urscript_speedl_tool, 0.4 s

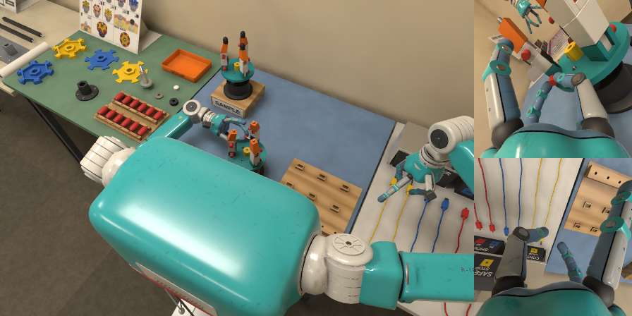R 435 707 394, -1 100 1, -48 -1 88, 24, tips 0 -18 123, 96 0 108, 0 19 124, -96 0 108. L 5 813 655, 85 2 -53, -53 5 -85, 8, tips 0 10 123, 75 0 122, 0 -11 123, -76 0 121. Base. Camera 932, -2 82 57, 100 2 0

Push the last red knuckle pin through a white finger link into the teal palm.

speedl(in_tool([0.000, 0.000, 0.000, 0.00, 0.00, 0.00]), a=5) # right
rq_move(206) # right
set_thumb([0.000, 0.000, 0.000]) # right
set_index([0.000, 0.000, 0.000]) # right
set_middle([0.000, 0.000, 0.000]) # right
set_ring([0.000, 0.000, 0.000]) # right
speedl(in_tool([-0.002, 0.000, 0.011, 0.00, 0.00, 0.00]), a=5) # left
rq_move(255) # left
set_thumb([0.000, 0.000, 0.000]) # left
set_index([0.000, 0.000, 0.000]) # left
set_middle([0.000, 0.000, 0.000]) # left
set_ring([0.000, 0.000, 0.000]) # left
set_base([0.000, 0.000, 0.000])
